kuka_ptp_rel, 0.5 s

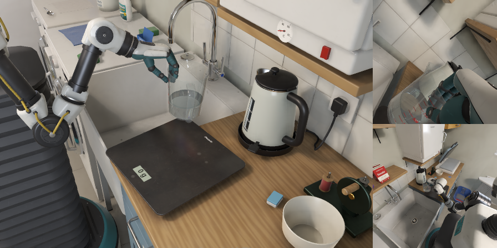R joints 14 11 134 -6 -93 4, 456 -314 1105, 30 -23 -93, 94 -11 33, 0, tips 16 40 123, 20 56 124, 5 51 125, -13 54 122, -28 63 109. Torso joints 422. Camera 93 -1108 1605, 37 70 -61, 88 -47 0

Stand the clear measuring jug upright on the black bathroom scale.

PTP_REL {A1 -1.68, A2 2.96, A3 -2.14, A4 -10.60, A5 -2.74, A6 11.37}
